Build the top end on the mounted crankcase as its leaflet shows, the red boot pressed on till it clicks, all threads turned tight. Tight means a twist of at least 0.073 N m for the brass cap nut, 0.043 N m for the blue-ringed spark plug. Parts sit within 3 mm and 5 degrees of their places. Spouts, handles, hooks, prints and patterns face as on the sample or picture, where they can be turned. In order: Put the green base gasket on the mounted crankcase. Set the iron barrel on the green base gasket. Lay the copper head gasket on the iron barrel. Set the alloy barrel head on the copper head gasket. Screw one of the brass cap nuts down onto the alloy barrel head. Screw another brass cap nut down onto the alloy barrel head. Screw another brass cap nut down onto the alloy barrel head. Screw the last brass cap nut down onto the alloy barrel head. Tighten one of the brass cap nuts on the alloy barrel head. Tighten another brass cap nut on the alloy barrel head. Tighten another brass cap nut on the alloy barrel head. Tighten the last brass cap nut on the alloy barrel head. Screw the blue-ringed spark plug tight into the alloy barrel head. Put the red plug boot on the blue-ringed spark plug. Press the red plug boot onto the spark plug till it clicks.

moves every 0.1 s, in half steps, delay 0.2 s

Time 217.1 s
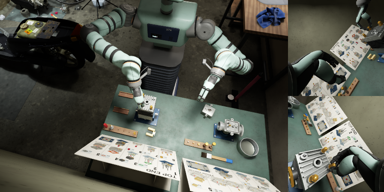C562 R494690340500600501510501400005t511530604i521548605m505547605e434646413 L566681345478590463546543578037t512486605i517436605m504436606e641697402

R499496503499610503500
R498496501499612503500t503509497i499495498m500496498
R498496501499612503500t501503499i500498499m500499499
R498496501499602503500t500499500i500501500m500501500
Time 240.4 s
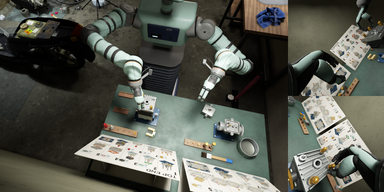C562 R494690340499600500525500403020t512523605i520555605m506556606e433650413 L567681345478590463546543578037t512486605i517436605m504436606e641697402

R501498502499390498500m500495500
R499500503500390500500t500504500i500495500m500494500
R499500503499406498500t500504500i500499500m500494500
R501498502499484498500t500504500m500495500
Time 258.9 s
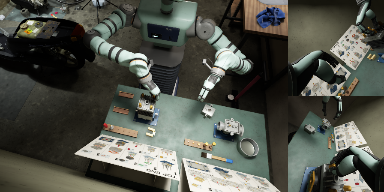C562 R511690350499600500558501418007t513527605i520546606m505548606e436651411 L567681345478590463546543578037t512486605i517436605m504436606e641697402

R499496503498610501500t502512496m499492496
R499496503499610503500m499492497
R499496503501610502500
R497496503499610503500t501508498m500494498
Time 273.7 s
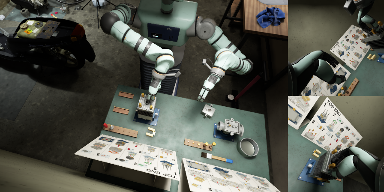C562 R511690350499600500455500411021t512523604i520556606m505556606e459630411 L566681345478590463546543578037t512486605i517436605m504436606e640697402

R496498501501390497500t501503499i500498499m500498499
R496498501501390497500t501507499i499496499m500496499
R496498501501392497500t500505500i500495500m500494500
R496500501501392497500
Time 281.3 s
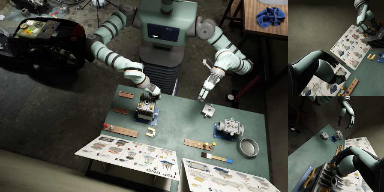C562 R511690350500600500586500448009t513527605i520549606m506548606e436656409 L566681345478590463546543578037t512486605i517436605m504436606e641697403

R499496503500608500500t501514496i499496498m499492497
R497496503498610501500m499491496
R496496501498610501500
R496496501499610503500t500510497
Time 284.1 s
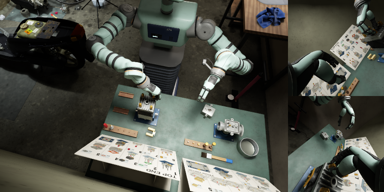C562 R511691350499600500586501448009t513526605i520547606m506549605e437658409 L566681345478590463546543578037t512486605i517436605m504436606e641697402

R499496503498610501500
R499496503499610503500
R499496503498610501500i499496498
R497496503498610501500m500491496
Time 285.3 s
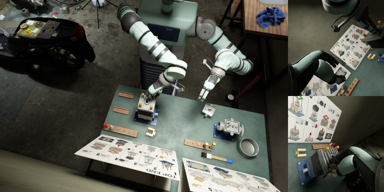C562 R511691350500600501403500475008t513529604i520548605m505550606e485629411 L567682345478590463546543578037t512486605i517436605m504436606e640697402

Rt500494500i500508500m500506499
R499498503t500496500i500506500m500504499
hold
R496498501500478500500i501500500
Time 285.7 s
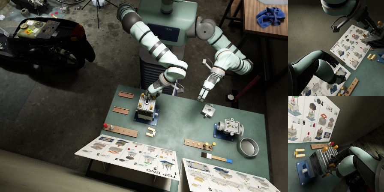C562 R511690351500600501403500477018t513524604i519554605m505555606e486629411 L566681345478590463546543578037t512486605i517436605m504436606e640697402

R497498503500436500500
R497496503499404498500
R497496503499392498500
R499496503499390498500
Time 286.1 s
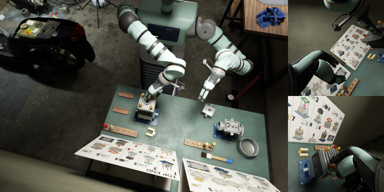C562 R511691350499600501407500464022t513522604i520556605m505557605e479628411 L567681345478590463546543578037t512486605i517436605m504436606e640697402

R499498503499392498500
R499498503500392500500
R499498503500390500500
R496498501499390498500t500501500m500499500
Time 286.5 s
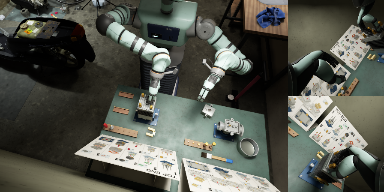C562 R511691351499600500462500407022t513522604i520556605m505557605e454633411 L566681345478590463546543578037t512486605i517436605m504436606e640698402

R496498501501392497500t500505499i499498500m500497499
R496498501501392497500t499504500i500496500m500496500
R498498501501392497500t499504500i500496500m500495500
R498498501499392498500i500496500
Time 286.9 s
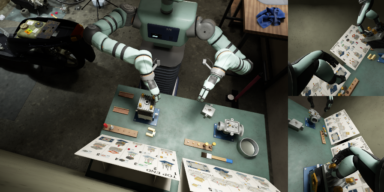C562 R511691351499600500552500415020t513523604i520556605m505556605e437648411 L566681345478590463546543578037t512486605i517436605m504436606e640698402

R498500501500390500500t500503500i500496500m500495500
R501500502499432498500t500504500i500496500m500495500
R501498504499520498500i500495500m500495500
R498496505501584502500t500499500i500495500m500495500
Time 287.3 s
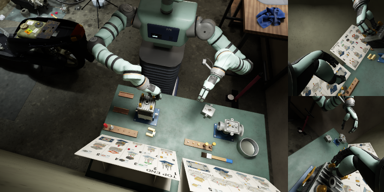C562 R510691350500600500598500481011t512527604i520551605m505550605e441662406 L566681345478590463546543578037t512486605i517436605m504436606e641698402

R498496505500606500500i499500500m500495500
R499498504500608500500t502504499i499498499m500499499
R499498504500608500500t502510497i499497498m500497497
R499498504498610501500t502514496i499494498m500495496
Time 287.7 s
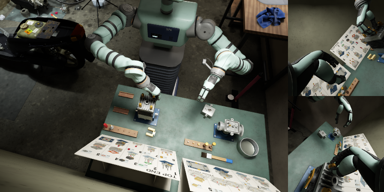C562 R511691350499600500587501450008t512527605i521548606m505547606e436656410 L566681345478590463546543578037t512486605i517436605m504436606e641697402

R499496504498610501500m500493497
R501496502498610501500i499494498
R501496502498610501500
R501496502499610503500
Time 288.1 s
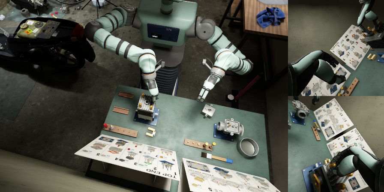C562 R510691350500600501512501401005t512530604i520548605m505547605e443639411 L566681345478590463546543578037t512486605i517436605m504436606e641698402

R501496502499612503500
R501496502499610503500t502507498i499497499m499496498
R501496502501610502500t500501500i500499500m500499500
R501496502501568502500t500499500i500501500m500501500
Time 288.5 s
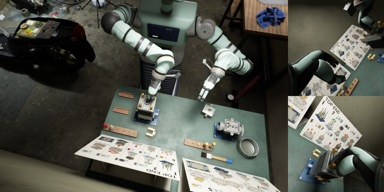C562 R510691350500600500435500424005t511529604i520547605m506546605e467628411 L567681345478590463546543578037t512486605i517436605m504436606e640698402

R501496502498482501500t500499500i500502500m500502500
R497496503498416501500t500498500i500502500m500502500e409500494
R497496503500394500500t500497500i500503500m500502500
R499496503499392498500t501494500i500507500m500509500e375546489
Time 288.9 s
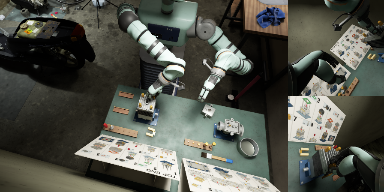C562 R511691350500600501411500455009t511528604i520549606m505548606e479627411 L567682345478590463546543578037t512486605i517436605m504436606e640697402

R501496502499392498500t501496500m500508499
R498496501500390500500i500504500
R496498501500390500500t501499500m500501500
R497498503499392498500t501502500i500498500m500498500
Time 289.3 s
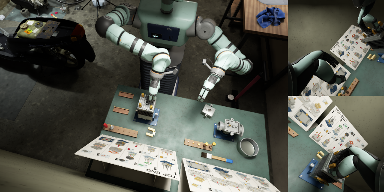C562 R511691351500600500462500407017t511524604i520554606m505553606e453635410 L566681345478590463546543578037t512486605i517436605m504436606e640698402

R497498503499392498500
R496498501502392499500t500505500i500494500m500496500
R497500499502392499500t500505500i500494500m500495500
R500500500501390497500i500494500m500495500
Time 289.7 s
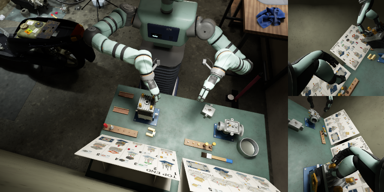C562 R511690351499600499552500414019t513524604i520555606m505555605e436651411 L566681345478590463546543578037t512486605i517436605m504436606e640698402

R501498502499390498500t500504500i499494500m500495500
R501498504499432498500t500504500m500495500
R499498504500518500500t500499500i499499499m500495500
R497498503499584503500i500500499m500494500
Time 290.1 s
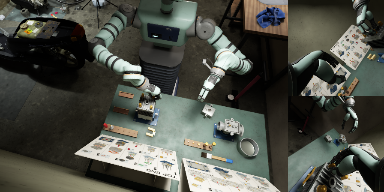C562 R511690350500600500598500480009t513528605i521549606m505550605e441663406 L566681345478590463546543578037t512486605i517436605m504436606e640698402

R497498503498608501500t500504499i500496499m500499499
R499498504499610498500t501510498i499493499m500498498
R499498504500608500500t501514496i498491497m499495496
R499496503500608500500t503514495m499493496
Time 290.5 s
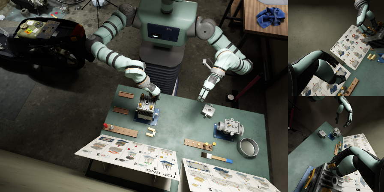C562 R511691350499600500587501450008t512527605i520549606m506546606e436658409 L567681345478590463546543578037t512486605i517436605m504436606e640698402

R501496502498610501500t503513496i498492497
R499496503498610501500
R499496503498610501500
R499496503499610503500
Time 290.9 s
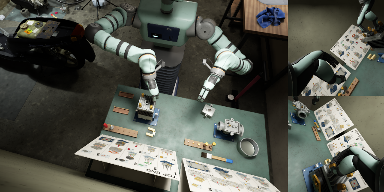C562 R511691350500600501512501401005t511529604i520547606m505547605e443641411 L567681345478590463546543578037t512486605i517436605m504436606e640698402

R499496503499610503500
R499496503499610503500
R499496503499610503500t504513496i498491497m500495498
R499496503499590503500
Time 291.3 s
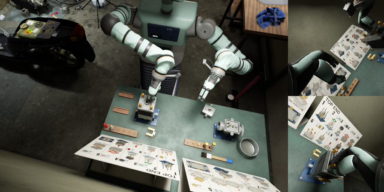C562 R511691350500600501435501424005t511530605i520547606m505546605e465629410 L567681345478590463546543578037t512486605i517436605m504436606e640698402

R499494503499546503500
hold
Rt503510497i498492497
Rt502509497i498493497m500496498
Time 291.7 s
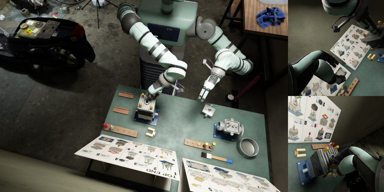C562 R511691350500600501403500476004t512530605i521546606m505547605e485630411 L567681345478590463546543578037t512486605i517436605m504436606e640697402

Rt502507498i498495498m500497499
R499496503t500503500i499499500m500499500
Rt500500499i500501500m500501500
Rt500499500i500501500m500501500
Rt500498500i500501500m500502500
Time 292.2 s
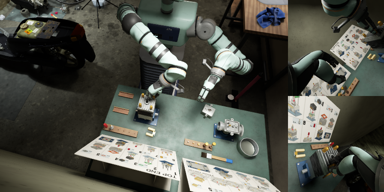C562 R511691350499600500403499476006t512529605i521547606m505547606e485630411 L567681345478590463546543578037t512486605i517436605m504436606e640697402

Rt500498500i500502500m500503500
Rt500495499i500507499m500506499
Rt501495500i499509499m500509499
Ri499507499m500506500
Ri499503500
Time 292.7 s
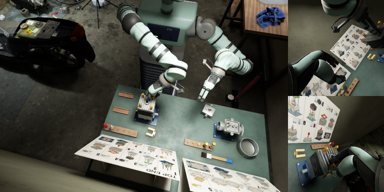C562 R511691350499600500403499476015t512525604i521552606m505552605e485630411 L567681345478590463546543578037t512486605i517436605m504436606e640698402

hold
hold
R497498503500454500500
R497498503500408500500
R498496505499392498500
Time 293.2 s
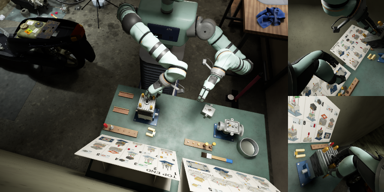C562 R511691350499600500403499476022t513522605i520557606m505557605e485630411 L567681345478590463546543578037t512486605i517436605m504436606e640698402

R497496503501392497500
R499496503501392497500
R499498503499392498500
R498498501499392498500
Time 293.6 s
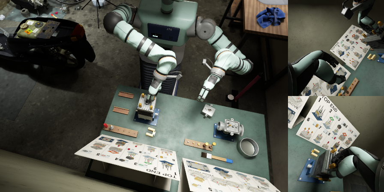C562 R511691350499600500446500416023t513522605i520557606m505557605e462630410 L566681345478590463546543578037t512486605i517436605m504436606e640698402

R496498501500392500500t500503500i500497500m501497500
R497498503499392498500t500507498i500497499m500498499
R496498501501390497500t500504500i500497500m500498500
R496498501502390499500t500505500i500495500m500495500
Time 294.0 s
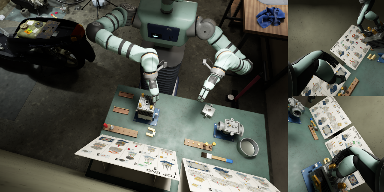C562 R511691350499600500525500403022t513522605i520556606m505556605e441643411 L567681345478590463546543578037t512486605i517436605m504436606e640698402

R498498501501392497500
R500500500501392497500t500505500i500495500m500495500
R501500502499406498500t500505500i500494500m500495500
R499498504500482500500t499500500i500499500m500495500
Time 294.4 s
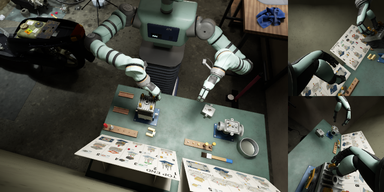C562 R510690351499600500583501444012t513528605i520552606m505552605e437659409 L566681345478590463546543578037t512486605i517436605m504436606e640698402

R499498504501564502500t499502499i500499499m500499499
R497498503498602501500t500508498i500497499m500499499
R497498503498608501500t501513496i499495499m500496498
R499498504500608500500t502515495i499493498m500494497
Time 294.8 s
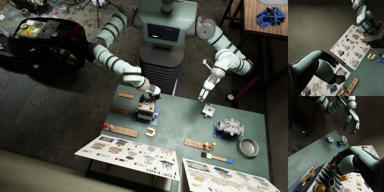C562 R511691350500600500597500476008t513528605i520549606m505548606e439661408 L567682345478590463546543578037t512486605i517436605m504436606e640698402

R501498502499610498500
R501498502499610498500t503513496i498492497m499493497
R501496502500610500500
R500496500500610500500t505513495
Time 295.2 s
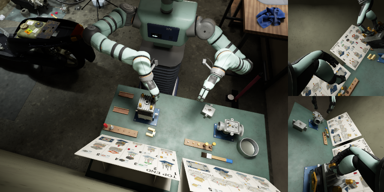C562 R510691351499600500540500408004t511531604i521547606m506548605e438646411 L566681345478590463546543578037t512486605i517436605m504436606e640698402

R498496501500610500500
R496496501501610502500t507513496i498495498m500495498
R497496503501610502500t509514496i498494498
R499496503499610503500m500495498
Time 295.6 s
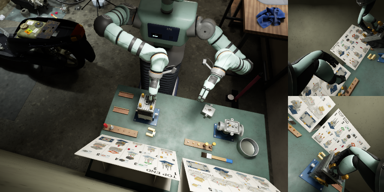C562 R511691350500600500469500405004t509531604i520546605m505548605e457631410 L567681345478590463546543578037t512486605i517436605m504436606e640698402

R499496503501604502500t511514496
R501496502500564500500
R499496503500522500500
Rt507512496
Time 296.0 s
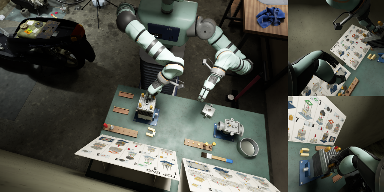C562 R510691351500600500409500458002t507532604i520546605m505545604e482628411 L567681345478590463546543578037t512486605i517436605m504436606e640697402

R498496501
hold
R499496503
R499498503500500500500
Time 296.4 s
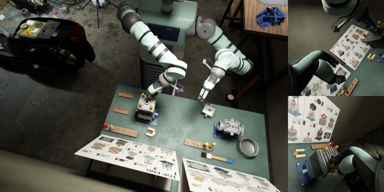C562 R511691350500600500403500476001t506533604i520546605m505546605e485629411 L567681345478590463546543578037t512486605i517436605m504436606e640697402

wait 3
Rt508512497i499494498m500495498
Rt508508498i499496499m500498499
Rt508499500i500503500m500504500
Rt507491501i500509500m500509501
Rt507490501i500510500m500510501
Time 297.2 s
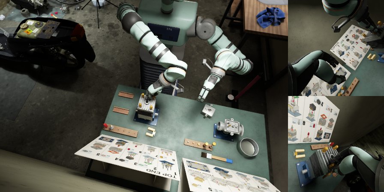C562 R511691350499600499403499476000t505533604i520546605m505546605e485629411 L567681345478590463546543578037t512486605i517436605m504436606e640698402

Rt507491501i499509500
Rt503496500i499504500
Rt501499500i500501500
Ri500499500
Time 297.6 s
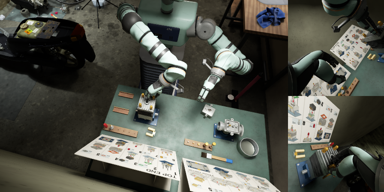C562 R510691350499600500403499476020t512523605i520556606m505555606e485629411 L567681345478590463546543578037t512486605i517436605m504436606e640698402

Rt499501500
hold
hold
R499482503
R499468503
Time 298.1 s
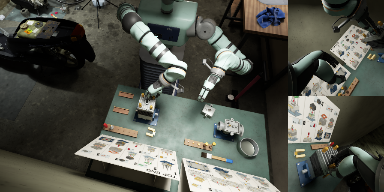C562 R511691350499600500403499476022t513522605i520556605m505556606e485629411 L567681345478590463546543578037t512486605i517436605m504436606e640697402

R499464504
R498468505
R497480503
R499492503
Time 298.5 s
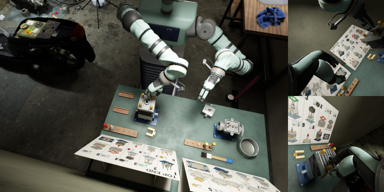C562 R511687350499600500403500476021t513523605i520556605m505556606e486627412 L567681345478590463546543578037t512486605i517436605m504436606e640697402

hold
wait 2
Rt500496501i500505501m500497498
Rt500486502i498516502m499486488
Rt500475500i497526500m499480472
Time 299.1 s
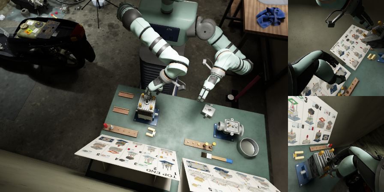C562 R511684350499600500403499476021t513523605i520556605m505556606e486627413 L567681345478590463546543578037t512486605i517436605m504436606e640698402

Rt500472498i494527497m500486467
Rt500479497m501495471
Ri496509497m501499484
Ri498503499
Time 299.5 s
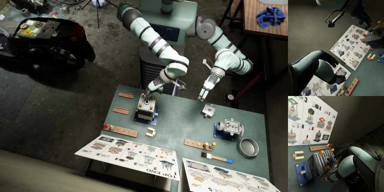C562 R511684350499600500403499476039t512506606i518576607m504539586e486627413 L567681345478590463546543578037t512486605i517436605m504436606e640698402

Rm500499497
hold
R497496503502498499500t500502501i500492502
R498496501507486502500t500508501i500488502
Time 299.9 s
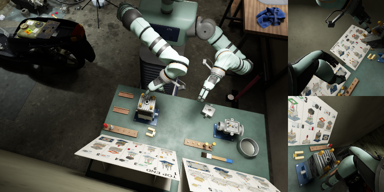C562 R511684350499600500403499476061t512490603i513590604m505536563e486627413 L567681345478590463546543578037t512486605i517436605m504436606e640698402

R500498500512472504500t500511501i500489501
R501498502515466505500t500511501i500489500
R499498503515466505500t500509501i500489500
R499498503513468506500t500506499i500489500
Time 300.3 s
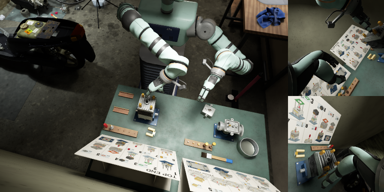C562 R511684350497600505406499466050t512495604i513578606m505536563e485627412 L567681345478590463546543578037t512486605i517436605m504436606e640698402

R501498502512466509500t500503498i500489500
R503498501512466509500t500506499i500488500
R501498502512468509500t500509500i500494500
R501498502512468511500t500511500i500495500
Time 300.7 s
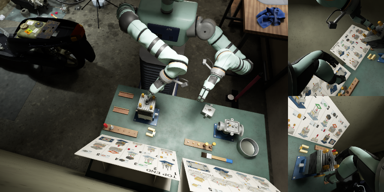C562 R511684350491599513416500446034t513505605i513567606m505536563e482629411 L567681345478590463546543578037t512486605i517436605m504436606e640698402

R501498502512466511500t500511500
R501498504510466511500t500501500i500497500
R501498504508466512500t501509498i501488497m500501499
R501498504507466513500t500502500i500499500m500501500
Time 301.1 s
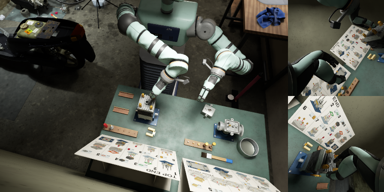C562 R511684350477596519435500424018t513516605i513558606m505536562e480630410 L567681345478590463546543578037t512486605i517436605m504436606e640698402

R501498504507466513500t500507499i500495499
R501498504507468514500t500501501i499506501
R501498504505468515500t500501500
R501500504505466515500
